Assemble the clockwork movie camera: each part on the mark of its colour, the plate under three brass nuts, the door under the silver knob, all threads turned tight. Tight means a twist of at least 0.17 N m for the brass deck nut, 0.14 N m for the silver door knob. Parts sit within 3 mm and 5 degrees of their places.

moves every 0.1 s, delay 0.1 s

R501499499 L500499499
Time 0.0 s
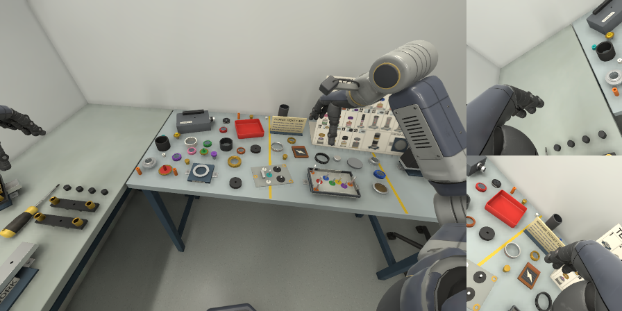C545 R562582359500600500490500599096t515488623i521606624m504606625r487607622l472604602e607579289 L374575332500600500510500401096t515512623i521394624m504394625r487393622l472396602e369568243

Rm500498500
Ri498500500m500481499r500489501l500498501
R500500499i496500500m500456485r500458494l502476507
Ri495500500m502445462r502437467l506446496
Rm502459456r503449447l507439468
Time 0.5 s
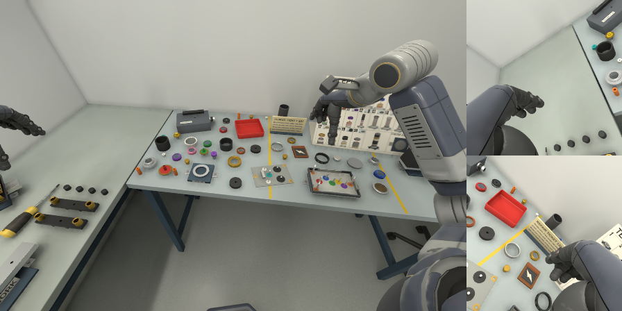C545 R562582359500600500490500599081t515488623i517606624m504562609r488563614l474577609e607579289 L374575333500600500510500401096t515512623i521394624m504394625r487393622l472396602e369568243

Ri498500500m502482469r502476456l505461455
Rr501496479l501489465
Rm500499493l500501483
Rt500501500i500499500r500501495
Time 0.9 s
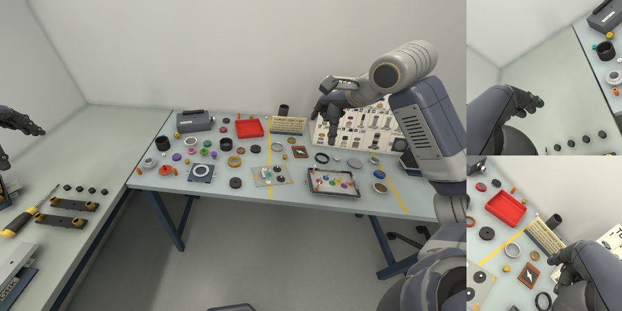C545 R562582359500600500490500599072t515488623i516605624m506544578r490539570l478539563e607579289 L374575333500600500510500401096t515512623i521394624m504394625r487393622l472396602e369568243

R493502499t500509501i500491501r500501496l501500497
R481507500t500513501i500488501
R465513502500499500500t500515501i500485501
R451518504t500513500i500486500
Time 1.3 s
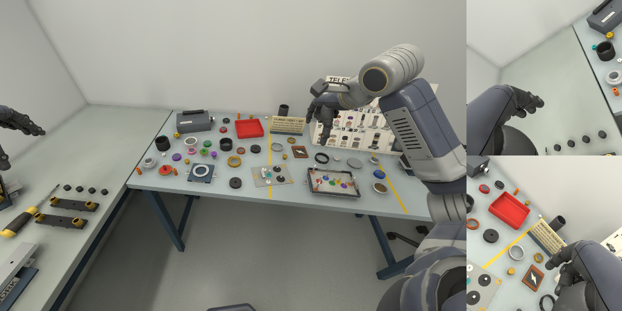C545 R553585360500600500489500599053t515500624i516592625m506543575r490540566l479539560e604581293 L374575333500600500510500401096t515512623i521394624m504394625r487393622l472396602e369568244

R444522504500499500500t500513500i500487500e476504524 L500500499
R443522503t500514500i500488500e475504523
R444522503501499500500t500513500i500489500e469504524
R444522504501498500500t500504500i500496500m500500499l500500499e467504523
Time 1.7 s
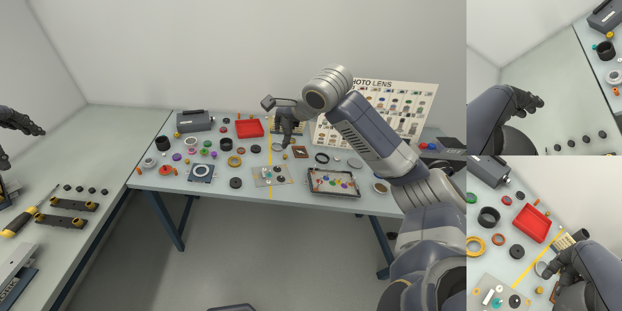C545 R528595362500600500488500599028t515517624i516576625m506543575r490540566l479539560e592582304 L374575332500600500510500401096t515512623i521394624m504394625r487393622l472396602e369568243

R444522504t501516497i501484497m500500497r500500497l500500498e465503522
R444522504500499501500t500502500i499498500m501500500r500500499l500500499e463503520
R444522503500499501500t500501500i500498500m500500501l500500501e460504518
R445522503i499505501r500500501l500500501e459504515
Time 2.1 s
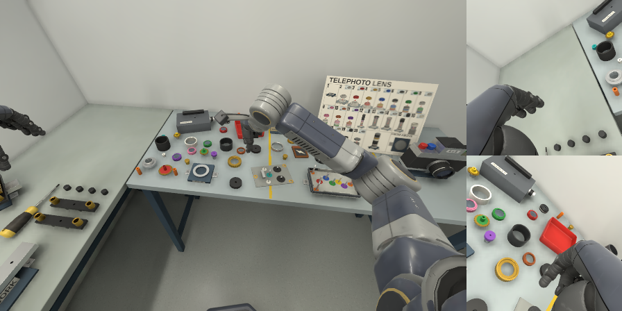C545 R503605365500600500486500599018t515523624i515570625m506543574r490540565l479539559e576583313 L374575332500600500510500401096t515512623i521394624m504394625r487393622l472396602e370568243

R445523504501499500500r500500501e457502513
R445523504501498500500e455502510
R445523504e453502507
R445523504500499501500e452500504
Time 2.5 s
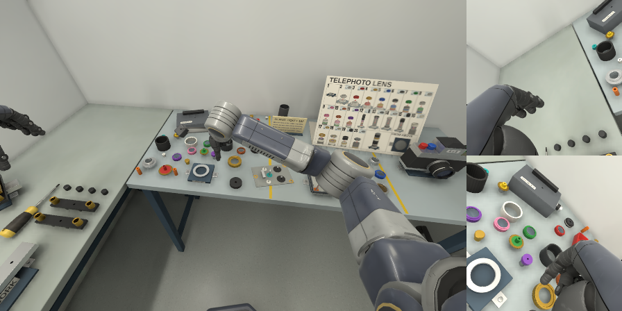C545 R478616367501600500484500599021t515522624i515572625m506543574r490540566l479539559e556584318 L374575332500600500510500401096t515512623i521394624m504394625r487393622l472396602e370568243

R445523504500499501500e450498501
R445523504501499501500
R449523503501499501500
R454522503
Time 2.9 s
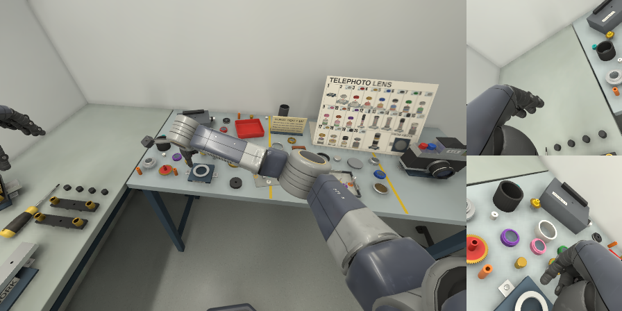C545 R456625369500600500482501598021t515522624i515572625m506543574r490540566l479539559e539584318 L374575332500600500510500401096t515512623i521394624m504394625r487393622l472396602e370568243

R463519503501499501500
R474515502
R487509501
R496503501
